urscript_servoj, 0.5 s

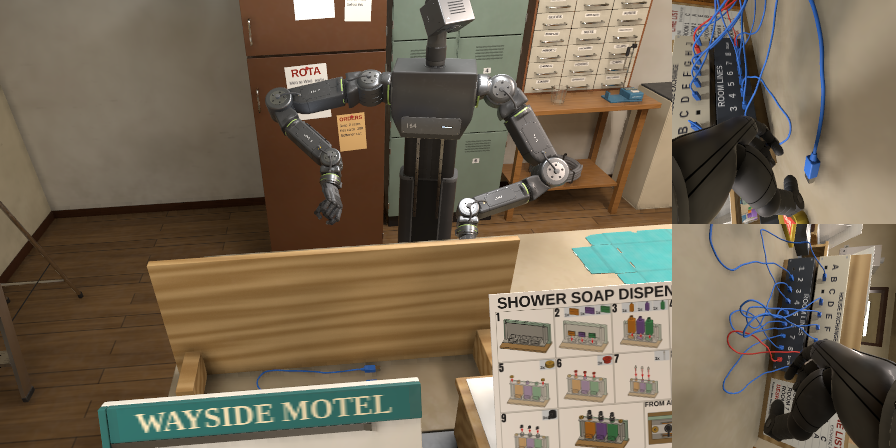R joints 62 79 -95 130 0 -46 27, 473 -302 184, 56 -47 -68, 64 77 0, 16, tips 14 19 91, 14 59 91, 5 36 62, -8 34 56, -18 33 50. L joints 27 40 -75 107 -22 -67 29, 473 164 39, 48 56 -68, -76 65 0, 16, tips 14 -19 91, 14 -60 91, 5 -36 62, -8 -34 55, -18 -33 50. Torso joints 816. Base. Camera 1737 30 1019, -82 -19 -54, -20 98 -4
servoj([1.0810, 1.3756, -1.6651, 2.2629, -0.0071, -0.7994, 0.4756]) # right
rq_move(205) # right
set_thumb([0.014, 0.019, 0.091]) # right
set_index([0.014, 0.059, 0.091]) # right
set_middle([0.005, 0.036, 0.062]) # right
set_ring([-0.008, 0.034, 0.056]) # right
set_little([-0.018, 0.033, 0.050]) # right
servoj([0.4761, 0.6980, -1.3087, 1.8705, -0.3825, -1.1648, 0.5081]) # left
rq_move(204) # left
set_thumb([0.014, -0.019, 0.091]) # left
set_index([0.014, -0.060, 0.091]) # left
set_middle([0.005, -0.036, 0.062]) # left
set_ring([-0.008, -0.034, 0.055]) # left
set_little([-0.018, -0.033, 0.050]) # left
set_torso([0.816])
set_base([0.000, 0.000, 0.0000])

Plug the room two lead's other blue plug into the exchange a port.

set_thumb([0.014, 0.018, 0.091]) # right
set_middle([0.005, 0.036, 0.063]) # right
servoj([0.4416, 0.6306, -1.2965, 1.7184, -0.4417, -1.1387, 0.5845]) # left
set_ring([-0.008, -0.034, 0.054]) # left
set_little([-0.018, -0.032, 0.050]) # left
set_base([0.000, 0.000, -0.0001])
